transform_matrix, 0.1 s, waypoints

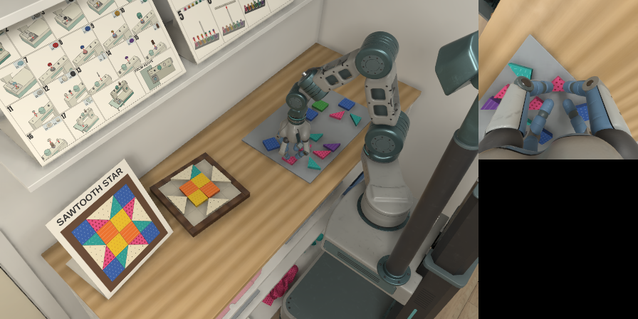R 438 -58 57, 0 0 -100, 100 -1 0, 32, tips 0 -26 157, 25 0 158, 0 26 157, -25 0 158. Base. Camera -102 852 1229, 43 -49 -76, -76 -65 -1
matrix: 0.014 1.000 0.004 0.438 1.000 -0.014 0.003 -0.058 0.003 0.004 -1.000 0.057; gripper: 0.032; thumb: 0.000 -0.026 0.157; index: 0.025 0.000 0.158; middle: 0.000 0.026 0.157; ring: -0.025 0.000 0.158
base: 0.000 0.000 0.000

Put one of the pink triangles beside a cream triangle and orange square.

matrix: 0.017 1.000 0.000 0.439 1.000 -0.017 -0.002 -0.057 -0.002 0.000 -1.000 0.039; index: 0.026 0.000 0.158; ring: -0.026 0.000 0.158
